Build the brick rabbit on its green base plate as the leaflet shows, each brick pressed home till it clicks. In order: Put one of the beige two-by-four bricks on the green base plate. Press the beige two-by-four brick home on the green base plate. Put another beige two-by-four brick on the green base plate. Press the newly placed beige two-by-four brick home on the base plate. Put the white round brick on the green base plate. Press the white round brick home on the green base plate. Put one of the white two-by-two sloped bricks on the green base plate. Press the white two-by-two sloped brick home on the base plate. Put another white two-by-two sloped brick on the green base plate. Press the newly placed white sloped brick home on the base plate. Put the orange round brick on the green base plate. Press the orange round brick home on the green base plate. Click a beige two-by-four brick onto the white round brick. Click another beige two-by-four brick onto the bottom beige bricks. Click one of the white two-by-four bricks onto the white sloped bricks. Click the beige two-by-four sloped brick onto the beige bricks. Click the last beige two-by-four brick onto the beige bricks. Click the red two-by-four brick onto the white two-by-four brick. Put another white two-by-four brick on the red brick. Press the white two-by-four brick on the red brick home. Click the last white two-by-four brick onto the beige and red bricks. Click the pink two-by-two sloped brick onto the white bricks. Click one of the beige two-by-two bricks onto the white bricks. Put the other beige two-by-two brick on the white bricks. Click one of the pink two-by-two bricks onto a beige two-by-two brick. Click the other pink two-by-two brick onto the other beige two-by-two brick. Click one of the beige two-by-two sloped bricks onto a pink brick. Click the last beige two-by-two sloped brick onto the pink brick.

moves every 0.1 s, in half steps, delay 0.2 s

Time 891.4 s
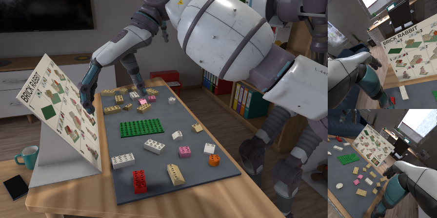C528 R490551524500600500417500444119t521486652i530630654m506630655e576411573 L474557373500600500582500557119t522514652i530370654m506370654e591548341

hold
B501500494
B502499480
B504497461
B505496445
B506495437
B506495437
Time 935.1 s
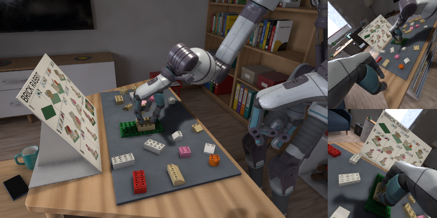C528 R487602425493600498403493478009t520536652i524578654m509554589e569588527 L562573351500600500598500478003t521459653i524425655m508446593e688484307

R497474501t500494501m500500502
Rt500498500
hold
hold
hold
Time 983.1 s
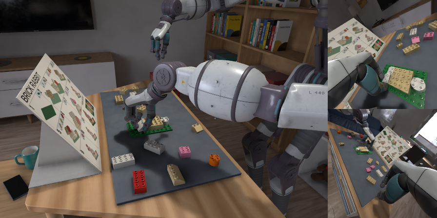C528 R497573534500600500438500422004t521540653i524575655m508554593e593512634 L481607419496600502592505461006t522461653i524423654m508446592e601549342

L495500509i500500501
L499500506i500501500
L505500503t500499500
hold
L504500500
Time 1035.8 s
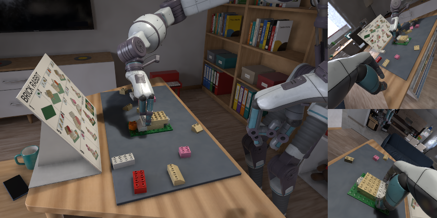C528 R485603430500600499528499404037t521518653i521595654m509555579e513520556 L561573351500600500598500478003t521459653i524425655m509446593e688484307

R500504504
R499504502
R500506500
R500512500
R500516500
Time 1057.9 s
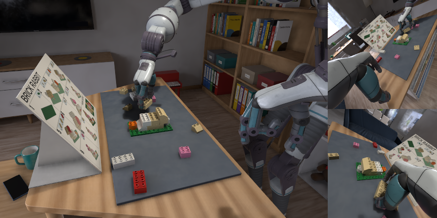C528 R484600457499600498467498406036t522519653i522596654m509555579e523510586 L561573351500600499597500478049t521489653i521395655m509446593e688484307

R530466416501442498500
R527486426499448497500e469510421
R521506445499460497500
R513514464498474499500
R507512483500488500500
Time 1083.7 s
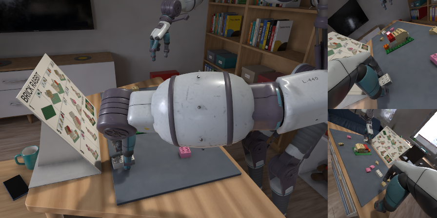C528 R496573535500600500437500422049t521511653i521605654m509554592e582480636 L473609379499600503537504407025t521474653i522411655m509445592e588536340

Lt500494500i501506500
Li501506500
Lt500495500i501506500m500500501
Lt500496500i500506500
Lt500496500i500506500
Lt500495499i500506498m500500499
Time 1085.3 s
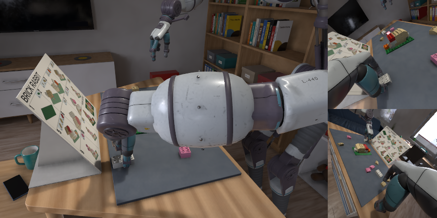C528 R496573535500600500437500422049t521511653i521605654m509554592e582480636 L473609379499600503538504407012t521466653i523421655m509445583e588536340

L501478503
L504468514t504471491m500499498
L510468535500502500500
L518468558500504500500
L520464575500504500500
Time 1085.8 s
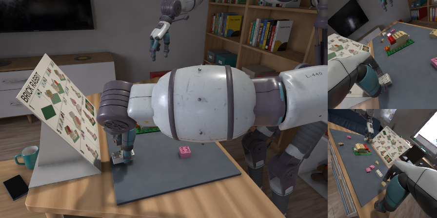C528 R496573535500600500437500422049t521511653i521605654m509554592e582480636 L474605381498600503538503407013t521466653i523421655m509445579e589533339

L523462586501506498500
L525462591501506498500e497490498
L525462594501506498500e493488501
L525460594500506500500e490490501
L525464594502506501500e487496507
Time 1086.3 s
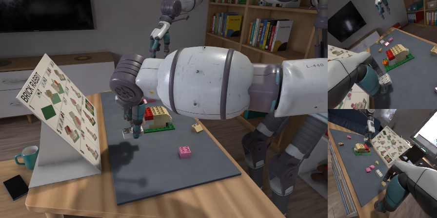C528 R496573535500600500437500422049t521511653i521605654m509554592e582480636 L480596401499600503533503406013t521466653i523421655m509444579e590532337

L525468594503506499500
L522476588503506499500
L523492579
L518508563500504500500
L511518545
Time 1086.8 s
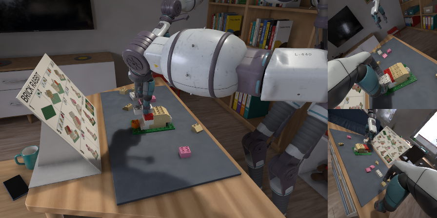C528 R496573535500600500437500422049t521511653i521605654m509554592e582480636 L486588426499600503529503404013t521466653i523421655m509444579e586532340

L506522526
L503520511
L502512501
hold
hold
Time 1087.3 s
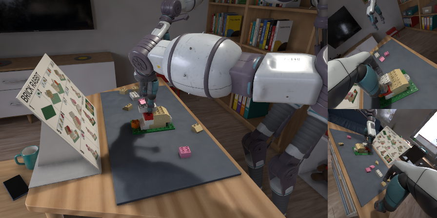C528 R496573535500600500437500422049t521511653i521605654m509554592e582480636 L488592432499600503527503404013t521466653i523421655m509444579e585534343

hold
L499498497
L499496497
L500498496
Lt505471491i505528490
L502504501
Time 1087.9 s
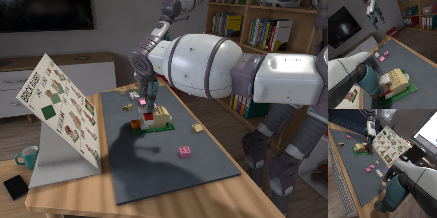C528 R496573535500600500437500422049t521511653i521605654m509554592e582480636 L488592432499600503527503404013t521466653i523421655m509444579e585534342

L502502505500502500500
L498502503
L495502497500498500500
L499502497500498500500
L505502498500502500500
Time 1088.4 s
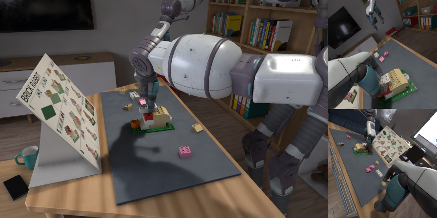C528 R496573535500600500437500422049t521511653i521605654m509554592e582480636 L488592432499600503527503404013t522466653i524420655m509444579e585535343

L502502501500502500500e498494499
L496502503500498500500
L496502500500498500500
L500502496500502500500
L502502497
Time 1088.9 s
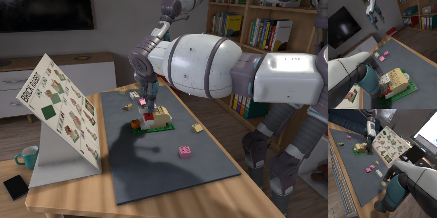C528 R496573535500600500437500422049t521511653i521605654m509554592e582480636 L488593432499600503528503404013t522466653i524421655m509444579e585534342

L500504500500500500500
L501508503
L501512503
L502516501
L500520500
hold
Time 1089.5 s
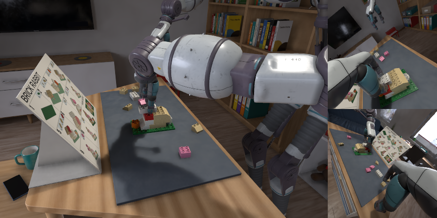C528 R497573535500600500437500422049t521511653i521605654m509554592e582480636 L488593432499600503527503404013t522465653i524420655m509444579e585534342

Lt502472491i504529489
hold
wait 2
L499510502
L499502502t502480494i503521493
L500500500t501493498i501507498
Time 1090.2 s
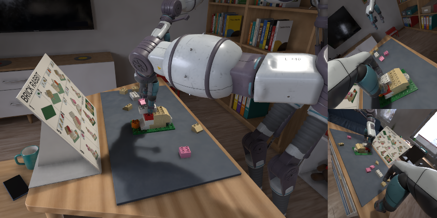C528 R497573535500600500437500422049t521511653i521605654m509554592e582480636 L488593432499600503527503404013t521465653i523420655m509444579e585534343

Lt501500500i500499500
hold
Lt500501500
Li500499500
Lt500502500i499498500
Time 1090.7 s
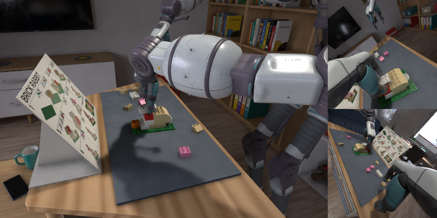C528 R496573535500600500437500422049t521511653i521605654m509554592e582480636 L488593432499600503527503404016t521468653i523418655m509444579e585534342

Lt500506500i499493500m500501504
Lt500507500i499493500m500500507
Lt501503500i500496500m500500507
Li500499500m500500508
Lm500500506
L500498500t500499500m500500503
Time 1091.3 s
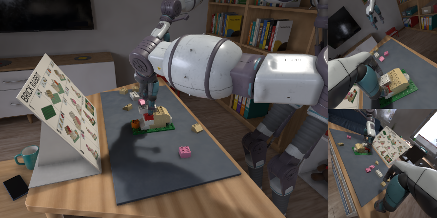C528 R496573535500600500437500422049t521511653i521605654m509554592e582480636 L488593432499600503527503404026t521474653i522411655m509445586e585534342

L500486500m500500502
L500474500t500499500i500503500m500501503
L500466500501496498500t500496500i501506500
L500468500503492499500i501506500
L500480500504490500500t500496500i501506500
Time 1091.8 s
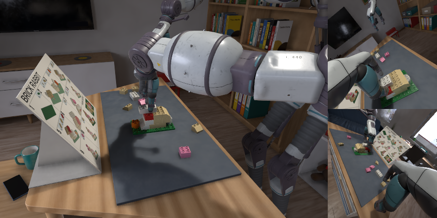C528 R496573535500600500437500422049t521511653i521605654m509554592e582480636 L488589432499600503527503404023t522472653i522413655m509446592e585533342

L503494499504492500500t499497500i500506500
L503504499503492499500t499497500i500506500
L503502499502492501500t500497500i501506500
L502502501502492501500t500496500i501506500e509498491
L503502499503492502500t501496500i501506500e509498491
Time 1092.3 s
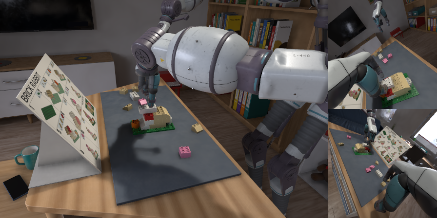C528 R496573535500600500437500422049t521511653i521605654m509554592e582480636 L488586432499600506535506406013t521467653i523422655m509446593e587533340

L501502498502494501500t500496500
L501504498t500496500
Lt500496500
L499504502t500496500
L499506502497500498500t500496500
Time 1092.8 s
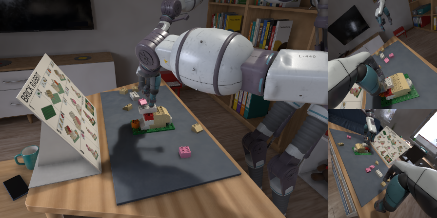C528 R496573535500600500437500422049t521511653i521605654m509554592e582480636 L489586432498600507539507408003t522461653i524429655m509446593e589532338

L499512502493500496500t500496500
L498514503490500494500t500499500i500502500
L498520503489500496500t500494499i501507498m500500498
L498522503489500496500t500498500i499500500m499500500
L500528500491500495500t500497499i500502499
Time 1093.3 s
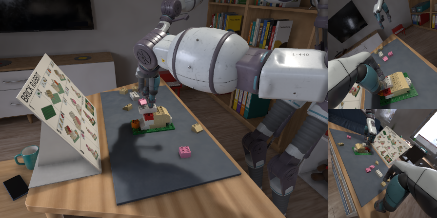C528 R497573535500600500437500422049t521511653i521605654m509554592e582480636 L488588432500600501539501408000t522457653i525431655m509446593e585531340

L498524499t501495499i501504499m500500497
L498524495500500500500t501494498i501505499
L504524493507500504500i501505499m501500496
L510524490517500507500i500503499m500500496
L511524488526500510500t500495499i500502499m500500496
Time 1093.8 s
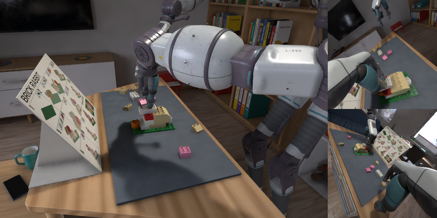C528 R497573535500600500437500422049t521511653i521605654m509554592e582480636 L488589433501600500539500408000t522455653i525435654m509446589e585532341

L509526489533500511500t500498499i500501499m500500496
L502526492t501500500m500500497
L495522497506500501500m500499498
L494510503497500498500t501503501i500502499m500500501
L497496505493500496500t500505502i500498500m500502504e486482497
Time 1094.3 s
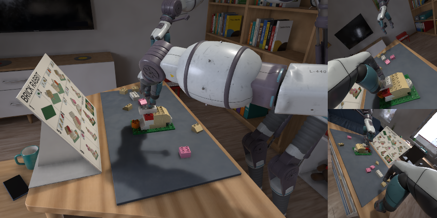C528 R497572535500600500437500422049t521511653i521605654m509554592e582480636 L489589431494598517538518409000t521451651i524431655m509446584e594538338

L500480504490500494500t499507502i499493501m500502506
L498468503489500496500i499493501m500502505
L499472502492500498500m500500503
Lm500499502
L502500501t501501500m500499502
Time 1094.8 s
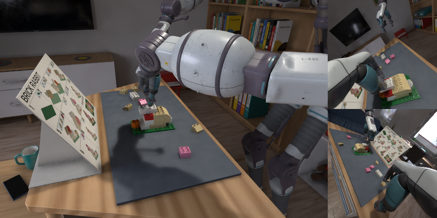C528 R496573535500600500437500422049t521511653i521605654m509554592e582480636 L488585432497600509539510408001t521458653i524426655m509448590e590533338

Lm500499502
Lm500499502
R496506495500494500500t500499500i500501500 L505496496
R488512484500486500500 L514488487500496500500
R475522470500474500500 L524482472498490499500
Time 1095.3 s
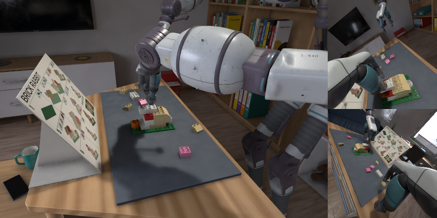C528 R496573535500600500437500422049t521511653i521605654m509554592e582480636 L489584432497600509539509408004t521460653i524425655m509446593e589532338

R464532457500464500500 L535480458498486499500
R456542443500454500500 L546478446498482499500
R447550434500446500500e392538443 L558476436498478499500e576474442
R441556429500440500500 L566476427498476499500e587468438
R437556424499438502500 L571480422499474497500e595468441
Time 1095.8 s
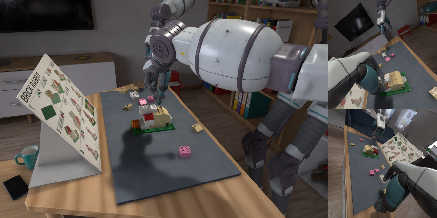C528 R487582523500600500468500405050t521510653i521606654m509554592e563488627 L499578421496600506551507414004t522460653i524425655m509446593e602528327

R440558423500438500500 L571484421499472497500e602470444
R441556426500438500500 L573486422499472497500e603468450
R447550431500442500500 L574490420499474497500e605466455
R455546441500450500500 L574494420499474497500e606462461
R462536454500462500500 L574496420498472499500
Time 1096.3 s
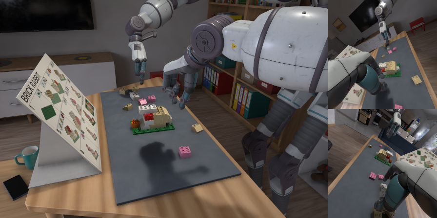C528 R472595505501600499521499402050t521510653i521606654m509554592e535500604 L517574401496600504570506429004t522460653i524425655m509446593e628520313

R473528467500472500500 L573496422498472499500
R486520481502484501500 L576498421497472496500
R493510492501492503500 L573498422497472496500
L574498420499472497500
L574500420499474497500
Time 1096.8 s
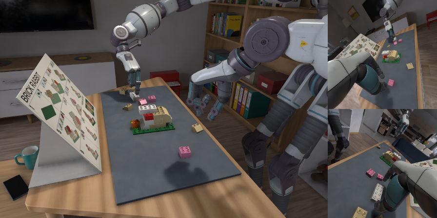C528 R465602497501600499542499409050t521510653i521606654m509554592e525507590 L534573382497600502584504446004t522460653i524425655m509446593e650511307

R500500500500502500500 L573500422499474497500
R500500500 L570500424499474497500
L561498431499476497500
L554498441497480496500
L542500453497484496500
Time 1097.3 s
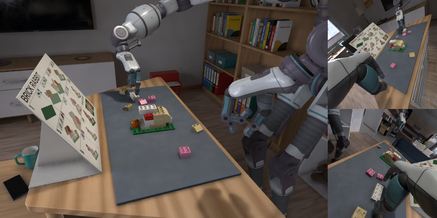C528 R465602497500600499542499409050t521510653i521606654m509554592e525507590 L552573362498600501594502467004t522460653i524425655m509446593e676495305

L533500466499488497500
L520500477499492497500
hold
hold
L500500500500500500500
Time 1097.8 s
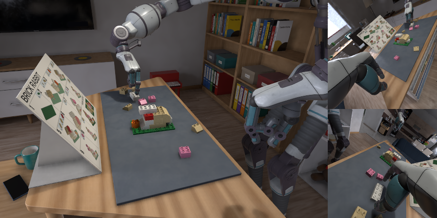C528 R465602497500600499542499409050t521510653i521606654m509554592e525507590 L561573353500600500598500478004t522460653i524425655m509446593e687484307

hold
hold
R503512499
R505526498
R505536498
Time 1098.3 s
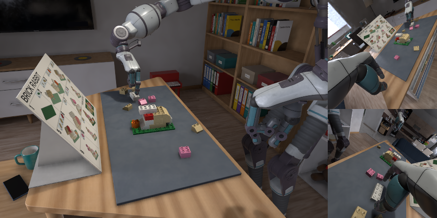C528 R465602497500600499542499409050t521510653i521606654m509554592e525507590 L561572353500600500598500478004t522460653i524425655m509446593e687484307

R502534501
R500526500
R500516500
R500508500
hold
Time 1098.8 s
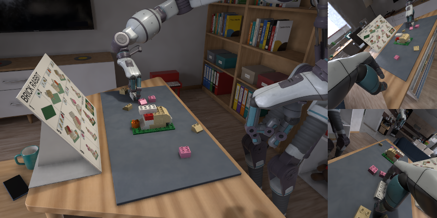C528 R466609497501600499542499409050t521510653i521606654m509554592e525511588 L561573353500600500598500478004t522460653i524425655m509446593e687484307

hold
Rt500503500i500497500
Rt500507500i500494500
Ri500494500
Rt500505500i500494500
Rt500504500i500495500
